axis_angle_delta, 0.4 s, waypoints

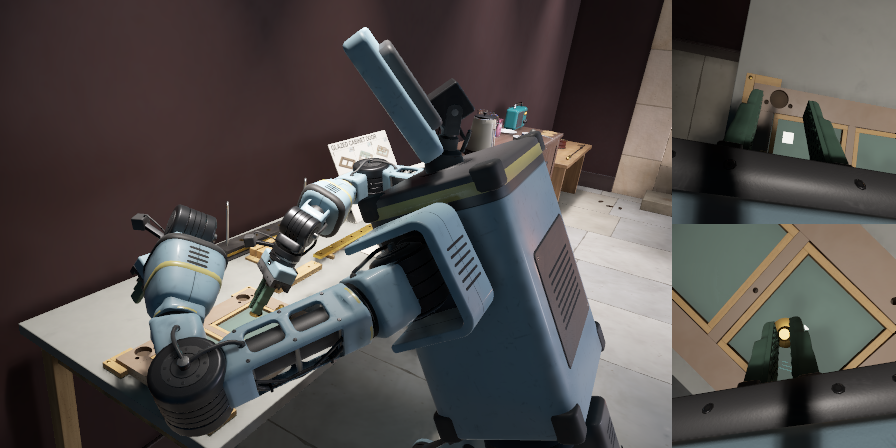R 470 95 81, 27 36 -89, 80 -61 0, 12. L 565 310 179, 60 -4 -80, -8 -100 -1, 40. Base. Camera -180 935 707, 45 -81 -37, -86 -51 8

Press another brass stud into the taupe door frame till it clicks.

right position: -0.8 3.7 -0.8; rotation: 0.02 0.05 1.00 4.2; gripper: 0.0
left position: 0.0 0.0 0.1; rotation: -0.62 -0.54 0.57 0.1
base: 0.0 0.0 0.0
